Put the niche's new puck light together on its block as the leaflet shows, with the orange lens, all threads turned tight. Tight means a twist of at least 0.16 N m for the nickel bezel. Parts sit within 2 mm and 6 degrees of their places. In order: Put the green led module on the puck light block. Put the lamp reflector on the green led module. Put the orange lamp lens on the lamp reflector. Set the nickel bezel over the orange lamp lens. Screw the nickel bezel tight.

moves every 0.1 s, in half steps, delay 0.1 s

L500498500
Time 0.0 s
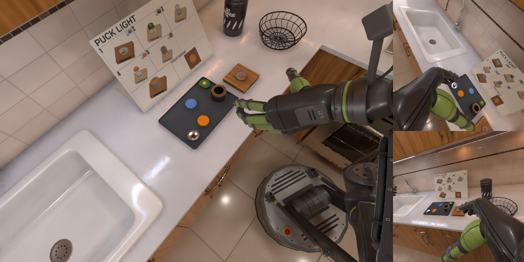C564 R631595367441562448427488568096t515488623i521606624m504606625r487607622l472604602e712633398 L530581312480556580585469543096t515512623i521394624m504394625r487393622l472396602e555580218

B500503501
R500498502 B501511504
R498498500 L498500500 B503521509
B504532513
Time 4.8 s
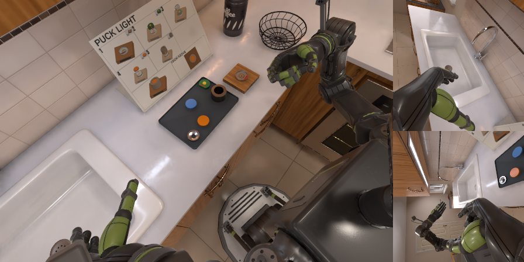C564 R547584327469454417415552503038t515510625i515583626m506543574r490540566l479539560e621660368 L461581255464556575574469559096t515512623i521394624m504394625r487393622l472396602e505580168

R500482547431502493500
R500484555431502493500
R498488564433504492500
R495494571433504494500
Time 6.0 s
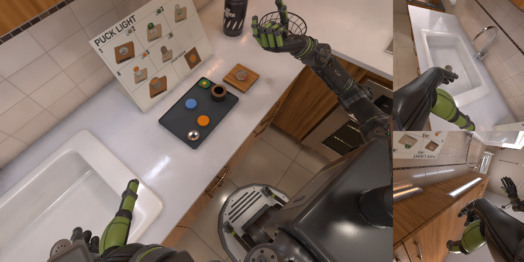C564 R539586379455421540419517444038t515510625i515583626m506543574r490540566l479539560e644659363 L461581255464556575574469559096t515512623i521394624m504394625r487393622l472396602e505580168

R474542586433504494500
R471550584431506493500
R468554579430506491500
R462558570430506491500
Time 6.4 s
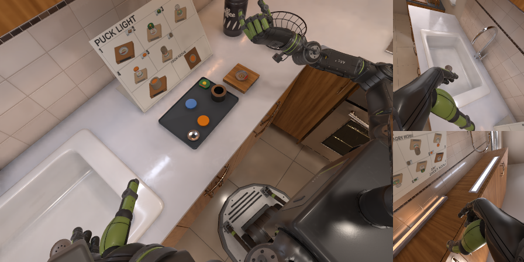C564 R534596396453448571418496443038t515510625i515583626m506543574r490540566l479539560e649643368 L461581255464556575574469560096t515512623i521394624m504394625r487393622l472396602e505580168

R458562560430504491500
R454562549430502489500
R449562538432502488500
R446560524434502488500
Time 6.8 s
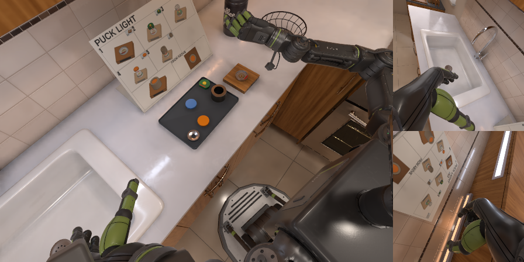C564 R525611409454493588415475454038t515510625i515583626m506543574r490540566l479539560e644633372 L461581256464556575574469560096t515512623i521394624m504394625r487393622l472396602e505580168

R443560512431502486500
R443556500433502484500
R444554490435502482500
R448552477434502480500
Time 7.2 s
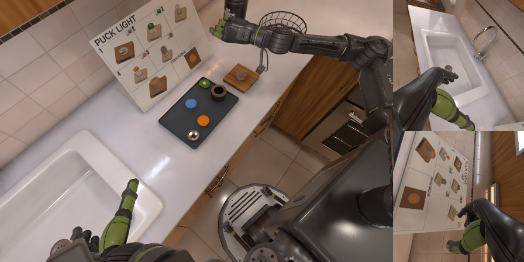C564 R513626412458541581410467471038t515510625i515583626m506543574r490540566l479539560e632623376 L461581256464556575574469560096t515512623i521394624m504394625r487393622l472396602e505580168

R451546464433502476500
R456542450435502473500
R461538437438504471500e429466495
R470534429442502468500e425472492
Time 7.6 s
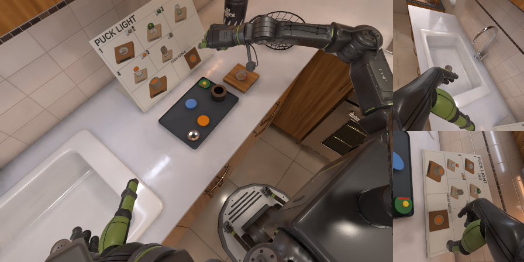C564 R504638402472580553404475488038t515510625i515583626m506543574r490540566l479539560e617614377 L461581256464556574574469560096t515512623i521394624m504394625r487393622l472396602e505580168

R481526424448500467500e434480490
R489526431456500469500
R493524448468502476500
R494528471480502486500
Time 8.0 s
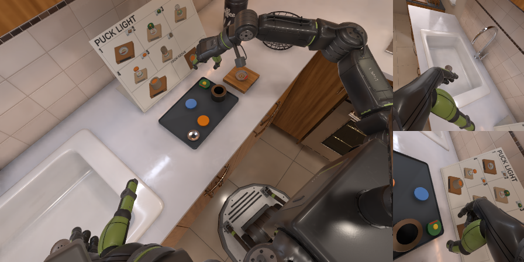C564 R500645386495598521400496494038t515510625i515583626m506543574r490540566l479539560e603610375 L461581255464556575574469560096t515512623i521394624m504394625r487393622l472396602e505580168

R490530494492500493500
R491526504
R497512505
hold
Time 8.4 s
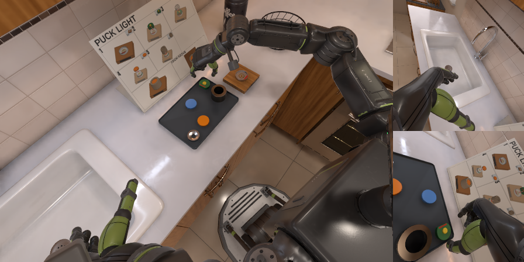C564 R499651384500599516400501494038t515510625i515583626m506543574r490540566l479539560e598612374 L461581255464556575574469560096t515512623i521394624m504394625r487393622l472396602e505580168

hold
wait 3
R504498501
hold
hold
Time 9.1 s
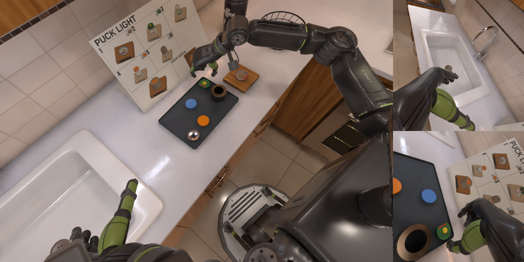C564 R499651385500599516400500494038t515510625i515583626m506543574r490540566l479539560e598612374 L461581255464556575574469559096t515512623i521394624m504394625r487393622l472396602e505580168

hold
R518498506499502494500
R534498513499502488500
R545502519500504484500
R547508518502504481500
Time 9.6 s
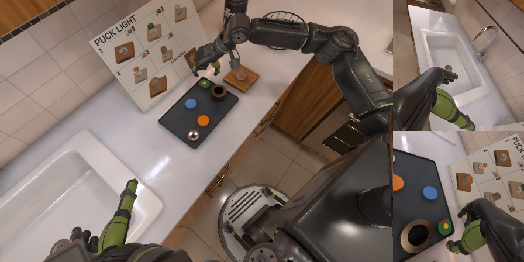C564 R502651386504599516400505495038t515510625i515583626m506543574r490540566l479539560e599612374 L461581255464556575574469559096t515512623i521394624m504394625r487393622l472396602e505580168

R533520511501502485500
R515530505500500492500e500500500
R507530503e498502500
R502520502e502510502
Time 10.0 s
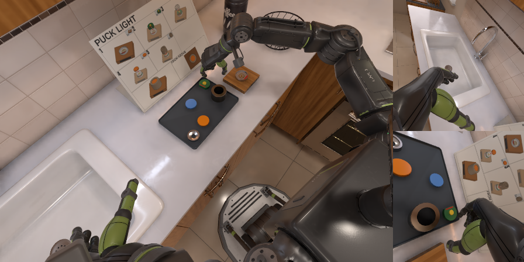C564 R509656389514598516401515497038t515510625i515583626m506543574r490540566l479539560e601611374 L461581255464556575574469559096t515512623i521394624m504394625r487393622l472396602e505580168

R502512500e500508502
hold
hold
hold
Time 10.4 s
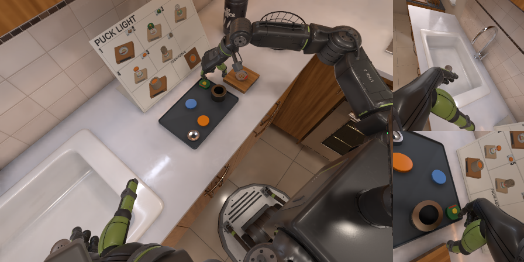C564 R509659389515598516401515497038t515510625i515583626m506543574r490540566l479539560e601612375 L461581255464556575574469560096t515512623i521394624m504394625r487393622l472396602e505580168

hold
R502500500
R502502500500502498500
R502504502
R502504502500500500500
R502504500
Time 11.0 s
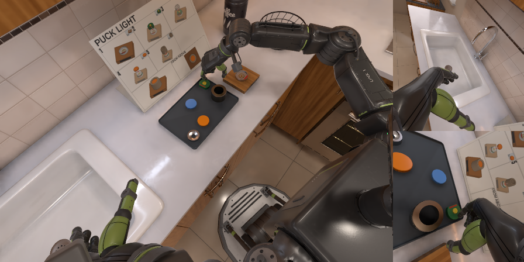C564 R509660389516597516401516498038t515510625i515583626m506543574r490540566l479539560e600613375 L461581255464556575574469559096t515512623i521394624m504394625r487393622l472396602e505580168

R501502496
R500504490
R499504484
R498504482
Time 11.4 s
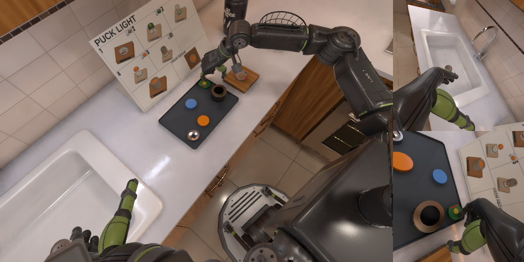C564 R509660388515598516401516498038t515510625i515583625m506543574r490540566l479539560e600613375 L461581255464556575574469559096t515512623i521394624m504394625r487393622l472396602e505580168

R498504482
R498504482
R499504484i501501500
hold
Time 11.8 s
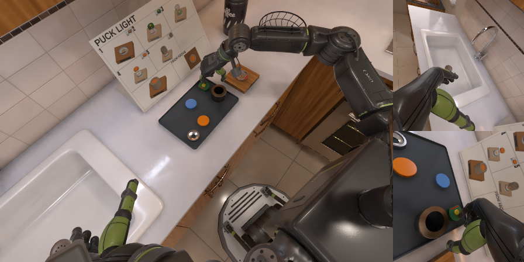C564 R508661384514598516401515498037t515510625i514582625m506543574r490540566l479539560e600613375 L461581255464556575574469559096t515512623i521394624m504394625r487393622l472396602e505580168

hold
R504504499
hold
R500492500500500500500i501502500
R498482498
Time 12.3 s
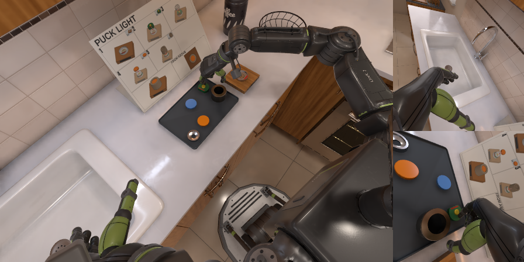C564 R508661383514598516401515498037t515510625i515583625m506543574r490540566l479539560e600613375 L461581255464556575574469559096t515512623i521394624m504394625r487393622l472396602e505580168

R487480497499498504500i501501500
R470492492499496515500i500499500
R461504490498496521500
R465510491500496518500
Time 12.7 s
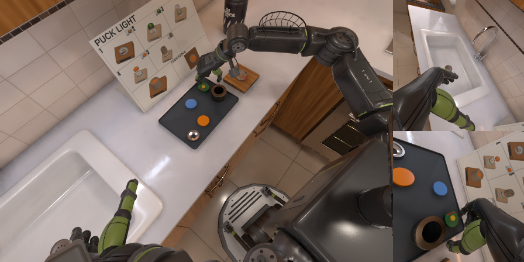C564 R503658382508598516400508496038t515510625i516584625m506543574r490540566l479539560e599613374 L461581255464556575574469559096t515512623i521394624m504394625r487393622l472396602e505580168

R476508495501498512500
hold
hold
hold
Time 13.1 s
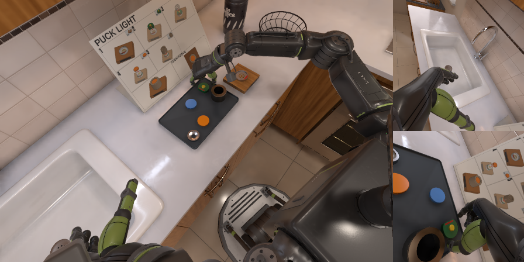C564 R498660381500599516400501495038t515510625i515583625m506543574r490540566l479539560e598616374 L461581255464556575574469559096t515512623i521394624m504394625r487393622l472396602e505580168

R504482499498496502500t500499500i500501500
R502466500498494502500
R502454500500492502500
R501458496500490502500
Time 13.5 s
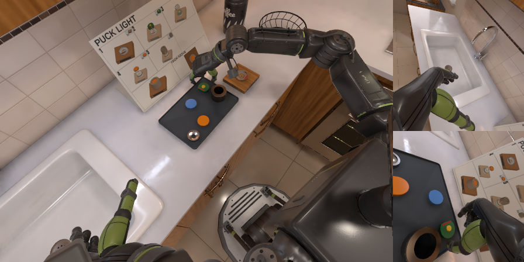C564 R498656381499599515400500492038t515510625i515584625m506543574r490540566l479539560e598615374 L461581255464556575574469559096t515512623i521394624m504394625r487393622l472396602e505580168

R503492495500490500500
R503526497500490500500e502510502
R502538500
R502532502
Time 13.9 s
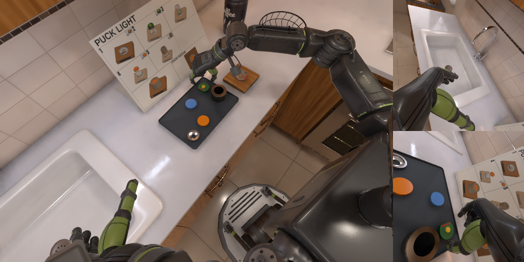C564 R498656380497599515401500485039t515510625i515584625m506543574r490540566l479539560e598615374 L461581255464556575574469559096t515512623i521394624m504394625r487393622l472396602e505580168

R502518502
hold
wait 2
R502500500
R502504500
